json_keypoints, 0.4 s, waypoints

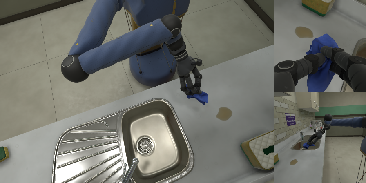R 735 -83 964, 73 24 -64, 45 -88 18, 0, tips 0 -2 175, 15 10 180, -15 27 175. Camera 955 -428 1727, -38 7 -92, 34 94 -6
{"arm": {"points": [647.3, -111.5, 1041.3, 730.1, -74.4, 962.2, 739.0, -91.9, 965.8], "thumb": [0.0, -1.6, 175.3], "index": [15.2, 9.9, 179.9], "middle": [-15.2, 27.2, 175.0]}}

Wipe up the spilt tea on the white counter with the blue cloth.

{"arm": {"points": [647.3, -111.2, 1041.3, 730.1, -73.9, 962.2, 739.2, -91.9, 965.9], "thumb": [0.0, 24.8, 158.4], "index": [15.2, -19.6, 165.3], "middle": [-15.2, 23.5, 173.7]}}
